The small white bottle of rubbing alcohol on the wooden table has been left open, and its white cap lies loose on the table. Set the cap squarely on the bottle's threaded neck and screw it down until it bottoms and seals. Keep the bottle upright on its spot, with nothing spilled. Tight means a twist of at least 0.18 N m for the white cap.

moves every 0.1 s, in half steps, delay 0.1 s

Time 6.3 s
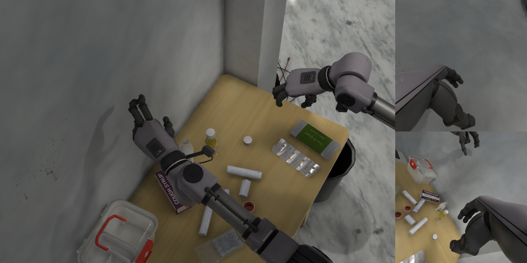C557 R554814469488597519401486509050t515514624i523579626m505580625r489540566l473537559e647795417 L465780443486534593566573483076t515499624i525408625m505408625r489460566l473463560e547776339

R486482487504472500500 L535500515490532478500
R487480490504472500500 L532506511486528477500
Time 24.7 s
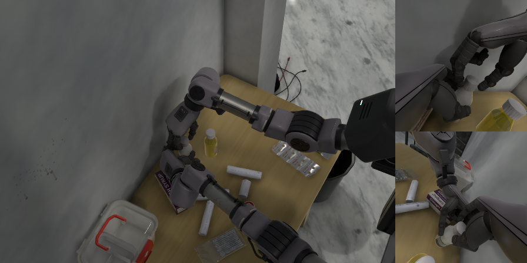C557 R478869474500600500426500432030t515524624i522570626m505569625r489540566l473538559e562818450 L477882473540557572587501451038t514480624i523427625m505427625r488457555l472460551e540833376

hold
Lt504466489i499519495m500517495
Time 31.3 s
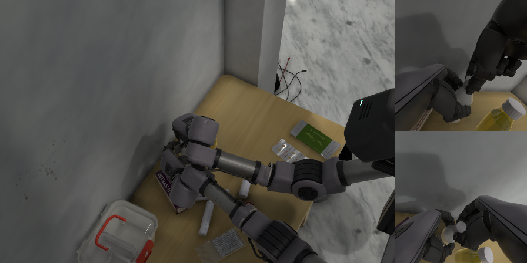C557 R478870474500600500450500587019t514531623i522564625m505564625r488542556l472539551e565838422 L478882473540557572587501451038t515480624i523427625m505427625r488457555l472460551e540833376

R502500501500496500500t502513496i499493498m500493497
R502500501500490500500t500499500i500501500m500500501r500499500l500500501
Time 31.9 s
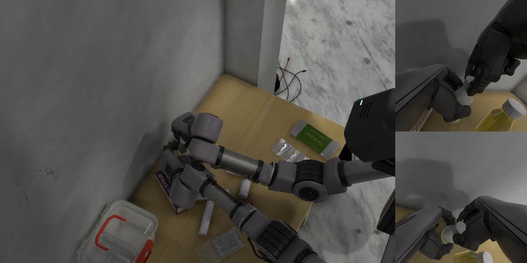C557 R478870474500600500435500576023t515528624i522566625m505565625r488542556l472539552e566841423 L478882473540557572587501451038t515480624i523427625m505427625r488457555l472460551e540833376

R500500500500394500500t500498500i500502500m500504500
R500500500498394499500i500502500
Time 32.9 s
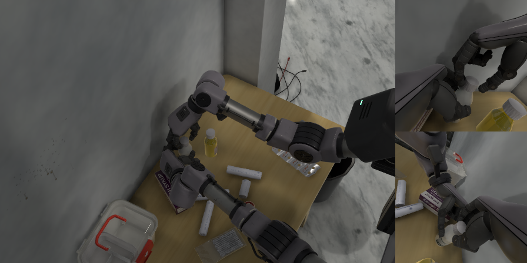C557 R479869474500600500414500449029t515525624i522569625m505569625r489540564l473538558e566830447 L478882473540557572587501451038t515480624i523427625m505427625r488457555l472460551e540833376

hold
Rt500502500i500497500m500496500
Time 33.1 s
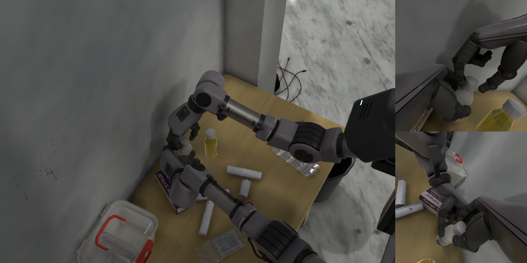C557 R479869474500600500414500449029t515525624i522569625m505569625r489540566l473537559e566830447 L477882473540557572587501451038t515480624i523427625m505427625r488457555l472460551e540833376

R500502500500502500500t500504500i500496500m500495500
Ri500496500m500495500
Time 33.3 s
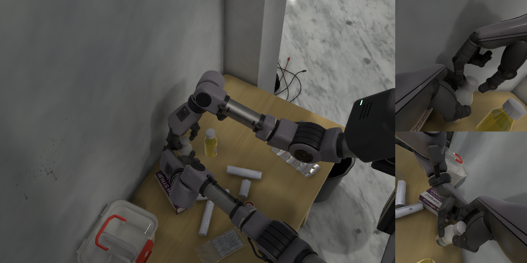C557 R479869474500600500414500449029t515525624i522569625m505569625r489540566l473537559e566830447 L478882473540557572587501451038t515480624i523427625m505427625r488457555l472460551e540833376

R501502498500502500500t500503501i500501500m500500499
R501502498500504500500t500503501i500501500m500501500
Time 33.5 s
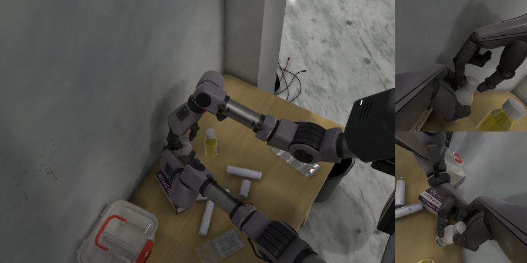C557 R478869474500600500413500450024t515528624i522567625m505566626r489540566l473537559e566830447 L478882473540557572587501451038t515480624i523427625m505427625r488457555l472460551e540833376

R503502499500506500500t501505499i500496499m500496499
R500500500500530500500t502517494i499489497m500488496r500500498l500501498
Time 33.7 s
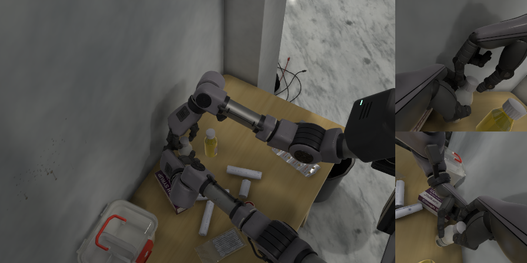C557 R478870474500600500413500451024t515528625i522568625m505567625r489540566l473537559e566831446 L478882473540557572587501451038t515480624i523427625m505427625r488457555l472460551e540833376

R501502498501572498500t504529488i499483495m500483493r500500497l500500497
R502502496500590500500
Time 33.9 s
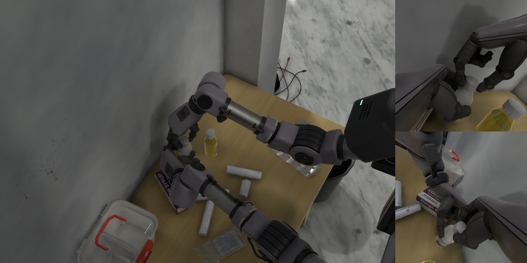C557 R478869474500600500409500459021t515530624i522566625m505565625r489540566l473538559e567833445 L477882473540557572587501451038t515480624i523427625m505427625r488457555l472460551e540833376

R502500496499578502500t504529487m500484493r500500497l500500498
R500500500500566500500t504530487i499484495r500500497l500500498
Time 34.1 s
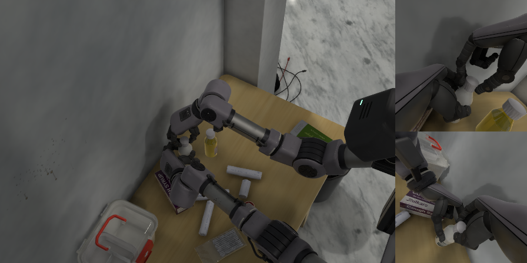C557 R478870474500600500400500490019t515531624i522565625m505565625r489540563l473538556e569840438 L478882473540557572587501451038t515480624i523427625m505427625r488457555l472460551e540833376

R499500502501560498500l500500498
R500500500503558499500t504526489i499485495m500485493r500500497l500500498
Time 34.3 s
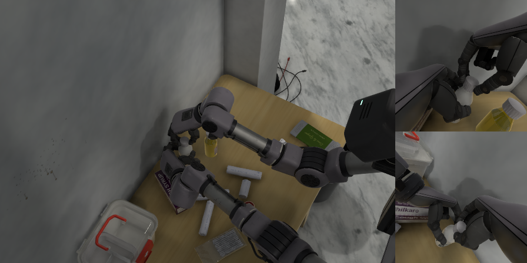C557 R478870474499600499401500515019t514531624i522565625m505565625r489540562l473538555e570843433 L478882473540557572587501451038t515480624i523427625m505427625r488457555l472460551e540833376

R500502500503560499500t505523491i499488496m500486494l500501498
R500502500500560500500t506527489i499486495m500485493r500501497l500501498
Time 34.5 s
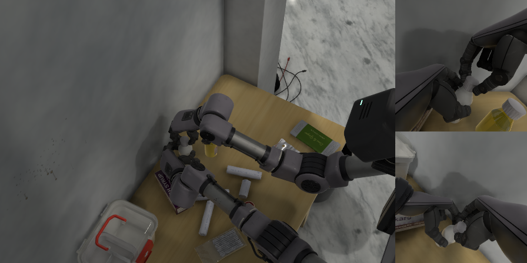C557 R478870474500600500406500535019t512531624i522564625m505565625r489540560l473538554e569843429 L478881473540557572587501451038t515480624i523427625m505427625r488457555l472460551e540833376

R500502500500560500500t508531487i499486495m500483493l500501498
R502500501503546499500r500501498
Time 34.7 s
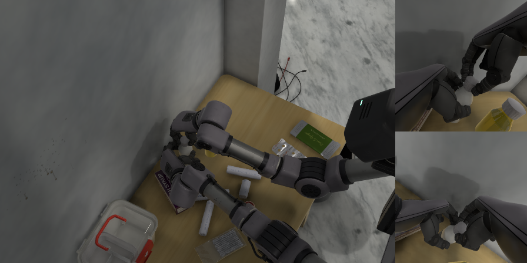C557 R478870474499600499416500554019t511530623i522563625m505565625r489540558l473538553e568843426 L478881473540557572587501451038t515480624i523427625m505427626r488457555l472460551e540833376

R503500499503524499500m500483492r500501499l500501499
Rt511531487m500482492r500501499
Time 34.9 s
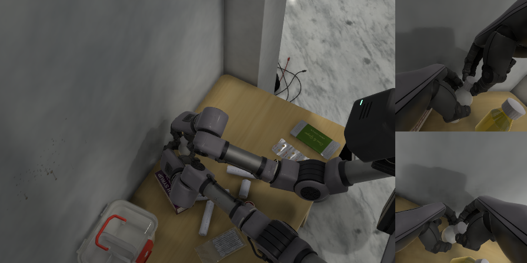C557 R478870474499600500427500568019t510531623i522563624m505565625r488541557l473539552e567842424 L478881473540557572587501450038t514479624i523427625m505426626r488457555l472460551e540833376

R502500501500500500500 L502500501500500500500
hold
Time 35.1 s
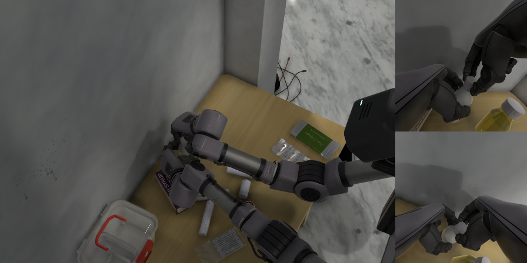C557 R478870474499600501429499570019t510530623i522563624m505565625r488542556l472539551e567842423 L478881473540557572587501450038t514479624i523427625m505426626r488457555l472460551e540833376

Rt512531487r500501499l500501499
hold
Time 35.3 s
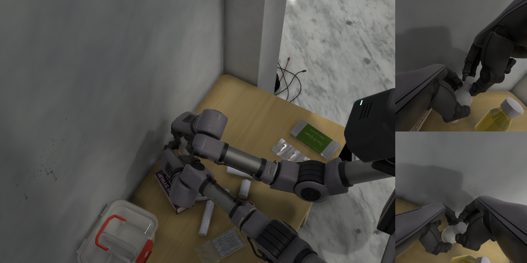C557 R478870474499600501428499569019t510530623i522563624m505565625r488542556l472540551e567842424 L478881473541557571586501450038t513479624i523427625m505426626r488457555l472460551e540833376

R500500500t513531486
Rt511528489i499488496m500484493 Lt505470491i499517495m500517494
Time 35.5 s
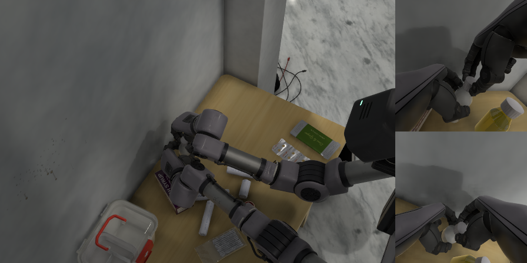C557 R478870474499600500428499569019t511530623i522563624m505565625r488543556l472540551e567842424 L478881473541557571586501450038t513479624i523427625m505426626r488457555l472460551e540833376

R500500500500496500500t505514496i499494498m500493497 Lt502486498i500508499m500508498
R500500500500488500500t499500500i500500499m500501500 Lt501500500i500499500m500501500
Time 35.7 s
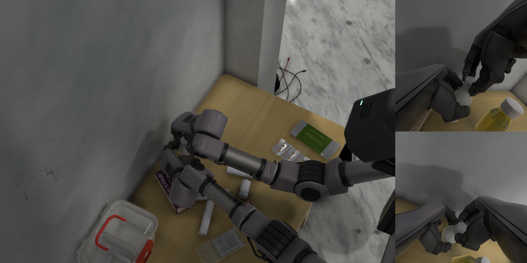C557 R478870474499600500428499569019t512530624i522563624m505565625r488543555l472540550e567842424 L478881473541557571586501450038t513479624i523427625m505426626r488457555l472460551e540832376

R500500500500484500500t499500500i500501500 L500500500t500501500m500499500
R500500500500482500500t500500499i500501500m500501500 Li500499500
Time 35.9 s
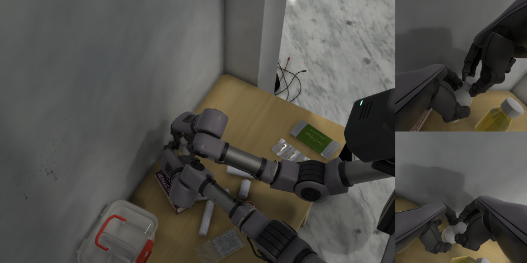C557 R478870474499600501425499566020t511529624i522563624m505565625r488543555l472540550e568842424 L478881473541557571586501450040t513480624i523427626m505425626r488457555l472460551e540832376

R502500501500484500500t501500500m500501500 Lt500500499m500499500
R500500500500488500500t501499500i500502500m500502500 Lt500501500i500499500m500499500
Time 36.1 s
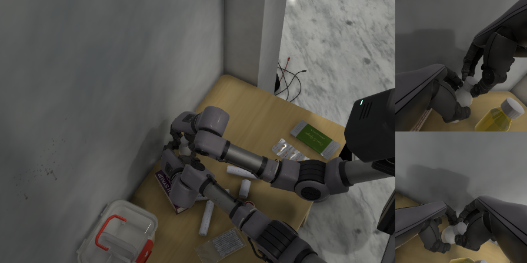C557 R478870474499600501421499561023t510528624i522565624m505566625r488543555l472540550e568843425 L478881473540557571587501450042t513481624i523425626m505424626r488457555l472460551e540833376

R501492498500494500500t501494500i501506500m500506500r500499502l500499502 L500498500t500506500i501495500m500495500r500501502l500501501
R503480499t503490500i501512501m500508500r500499505l501498505 Lt501509500i501490499m500493499r500501505l500501504
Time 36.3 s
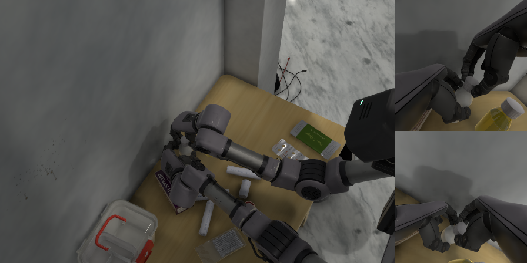C557 R478870474499600501418499557024t511527624i522565625m505567625r488543555l472540550e568843425 L478881473540557571587501450043t513482624i523425626m505423626r488457555l472460551e540833376

R513460501501494503500t503490501i501512501m500509500r500499505l501497506 L497486492t502510500i501490500m500491499r500502508l500501505
R525442502503486508500i501507501r500499505l500498505 L490470483t501509500i501490500m500490499r500502506l500501505
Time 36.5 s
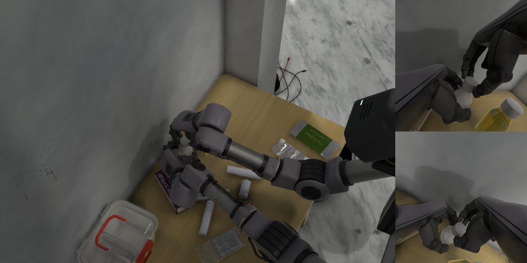C557 R478868474499600501417499556034t512522624i523571625m505572625r488542557l472539552e568843425 L478881473540557571587501450052t513486624i523420626m505420626r488458557l472461552e540833376

R539440506506478511500t501497500i500501500r500499505l500499504 L486450466t501506500r500501505l500501504
R549448508508472512500r500499505l500500503 L484432450i500497500m500497500r500500503l500501504
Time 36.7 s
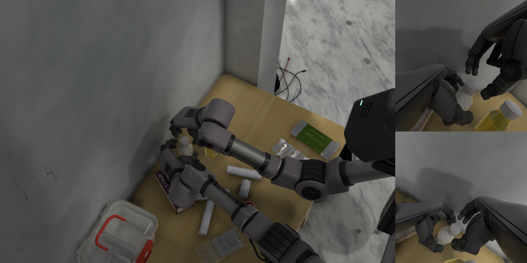C557 R481862474497600502415496553045t514517624i523578626m505577625r488541561l473537556e569844425 L477878472540557572587501450064t515492624i524414626m505414625r489460563l473461556e542836376

R551456508507472514500t501500500 L484422441
R551458508507472514500 L483418438
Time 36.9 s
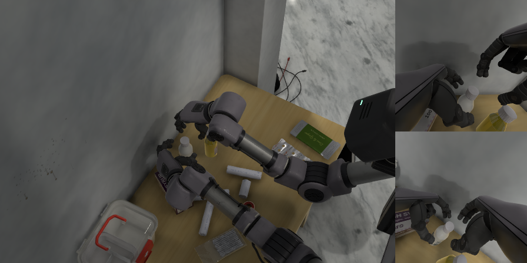C557 R485856475492600504411491544046t514516624i523577625m505578625r489541564l473537558e572847425 L476871467540557572587501451070t515495624i524411626m505410625r489460565l473462558e544841374

R544462508508474512500 L484428445
R535470509507478509500 L488442456
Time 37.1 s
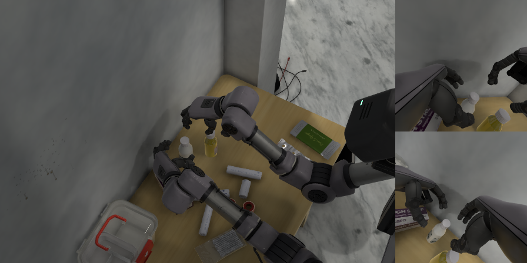C557 R490852476486599506407484534046t515516624i523577625m505578625r489540566l473537559e575851426 L474863460540557572587501451070t515495624i524411626m505411625r489460565l473462559e545844372

R522482505504486506500 L494464474
L497484488
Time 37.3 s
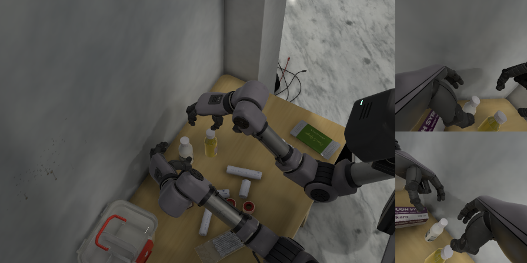C557 R494848476481598508406480526046t515516624i523577625m505578625r489540566l473537559e577853428 L473857455540557572587501451070t515495624i524411626m505411625r489460566l473462560e545845370

R502498501
hold
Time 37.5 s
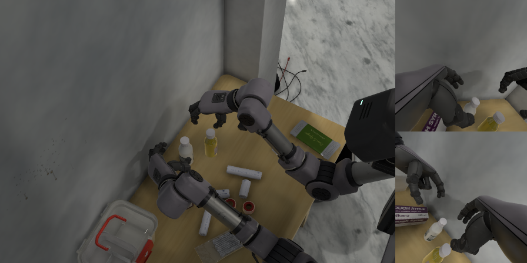C557 R495847477480598508405479523046t515516624i523577625m505578625r489540566l473537559e578854429 L472855454540557572587501451070t515495624i524411626m505411625r489460566l473462560e545846370

hold
hold
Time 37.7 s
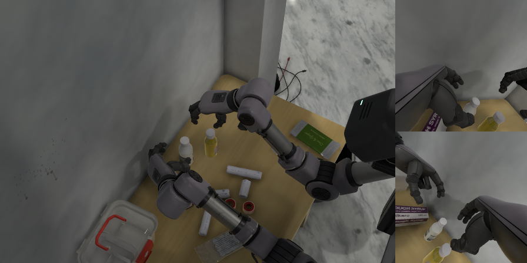C557 R495847477480598508405479523046t515516624i523577625m505578625r489540566l473537559e578854430 L472855454540557572587501450070t515495624i524411626m505411625r489460566l473462560e544846369

hold
hold
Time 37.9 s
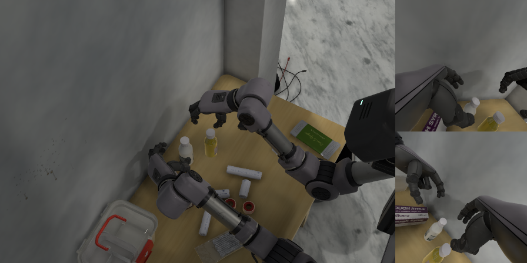C557 R495847477480598508405479524046t515516624i523577625m505578625r489540566l473537559e578854430 L472855454540557572587501450070t515495624i524411626m505411625r489460566l473462560e544846369

hold
hold
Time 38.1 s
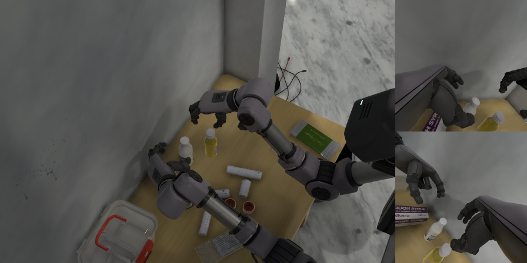C557 R495847477480598508405479524046t515516624i523577625m505578625r489540566l473537559e578854430 L472855454540557572587501450070t515495624i524411626m505411625r489460566l473462560e544846369

hold
hold
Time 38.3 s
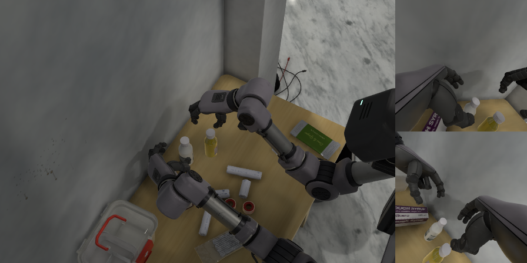C557 R495847477480598508405479524046t515516624i523577625m505578625r489540566l473537559e578854430 L472855454540557572587501450070t515495624i524411626m505411625r489460566l473462560e544846369

done
